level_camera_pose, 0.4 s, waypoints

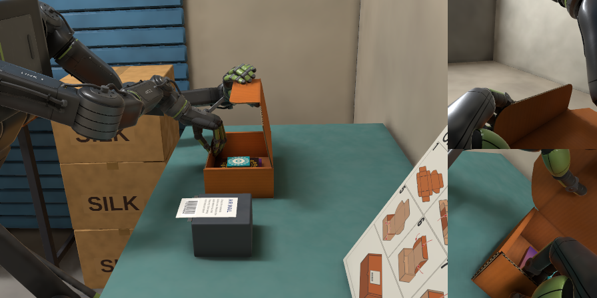R -52 470 1153, 15 99 0, 99 -15 7, 0, tips 16 40 123, 23 52 126, 4 51 124, -13 48 122, -27 49 109. L 52 318 1157, 55 13 -83, 36 85 37, 65, tips 15 -9 125, 20 -93 125, 4 -85 125, -12 -85 121, -28 -87 109. Base. Camera 1297, -2 38 93, 100 5 0
R487617538515599500599485507000t500500500i500500500m500500500r500500500l500500500 L513579539555513417536585537065t500500500i500500500m500500500r500500500l500500500 B500500500

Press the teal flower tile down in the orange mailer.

R487619539515599500599485507000t500525489i496482491m501496498r501494497 L517587539554514417536585538050t500501500i501512500r500499500l500499500
